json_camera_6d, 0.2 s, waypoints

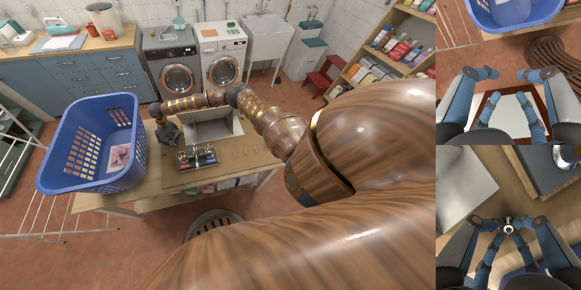R -307 -23 971, 0 53 85, -92 32 -20, 36, tips 0 -28 179, 28 0 179, 0 28 179, -27 0 179. L -586 169 306, 0 52 85, 67 -63 39, 60, tips 0 40 178, 40 0 178, 0 -40 179, -40 0 178. Base. Head -28 58. Camera 1657, 0 -52 -85
{"right": {"position": [-0.307, -0.023, 0.971], "rotation": [0.380, 0.785, -0.489, -0.925, 0.322, -0.201], "gripper": 0.036, "thumb": [0.000, -0.028, 0.179], "index": [0.028, 0.000, 0.179], "middle": [0.000, 0.028, 0.179], "ring": [-0.027, 0.000, 0.179]}, "left": {"position": [-0.586, 0.169, 0.306], "rotation": [-0.741, -0.572, 0.351, 0.672, -0.631, 0.388], "gripper": 0.060, "thumb": [0.000, 0.040, 0.178], "index": [0.040, 0.000, 0.178], "middle": [0.000, -0.040, 0.179], "ring": [-0.040, 0.000, 0.178]}, "base": [0.000, 0.000, 0.000], "head": [-0.489, 1.016]}

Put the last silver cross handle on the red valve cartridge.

{"right": {"position": [-0.307, -0.020, 0.977], "rotation": [0.384, 0.787, -0.482, -0.923, 0.327, -0.202], "gripper": 0.027, "thumb": [0.000, -0.023, 0.179], "index": [0.022, 0.000, 0.179], "middle": [0.000, 0.022, 0.179], "ring": [-0.022, 0.000, 0.179]}, "left": {"position": [-0.586, 0.169, 0.305], "rotation": [-0.741, -0.572, 0.352, 0.672, -0.631, 0.388], "gripper": 0.060, "thumb": [0.000, 0.040, 0.178], "index": [0.040, 0.000, 0.179], "middle": [0.000, -0.040, 0.178], "ring": [-0.040, 0.000, 0.179]}, "base": [0.000, 0.000, 0.000], "head": [-0.488, 1.016]}
